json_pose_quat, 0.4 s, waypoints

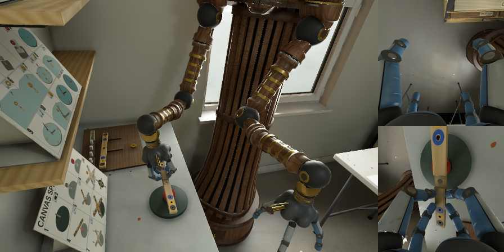R 613 -139 118, -17 15 -97, 1 -99 -16, 37, tips 0 -29 177, 26 1 177, 1 27 177, -28 -3 178. L 604 407 137, 0 0 -100, 0 -100 0, 195, tips 0 110 179, 110 0 179, 0 -110 179, -110 0 179. Base. Camera 1212 302 869, -74 -40 -55, -51 85 7
{"right": {"position": [0.613, -0.139, 0.118], "rotation": [0.077, -0.993, -0.010, 0.085], "gripper": 0.037, "thumb": [0.000, -0.029, 0.177], "index": [0.026, 0.001, 0.177], "middle": [0.001, 0.027, 0.177], "ring": [-0.028, -0.003, 0.178]}, "left": {"position": [0.604, 0.407, 0.137], "rotation": [0.001, -1.000, 0.000, 0.001], "gripper": 0.195, "thumb": [0.000, 0.110, 0.179], "index": [0.110, 0.000, 0.179], "middle": [0.000, -0.110, 0.179], "ring": [-0.110, 0.000, 0.179]}, "base": [0.000, 0.000, 0.000]}

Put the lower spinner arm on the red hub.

{"right": {"position": [0.623, -0.112, 0.110], "rotation": [0.095, -0.991, -0.008, 0.094], "gripper": 0.022, "thumb": [0.000, -0.026, 0.176], "index": [0.024, -0.002, 0.176], "middle": [-0.002, 0.025, 0.176], "ring": [-0.024, -0.002, 0.176]}, "left": {"position": [0.603, 0.407, 0.137]}}
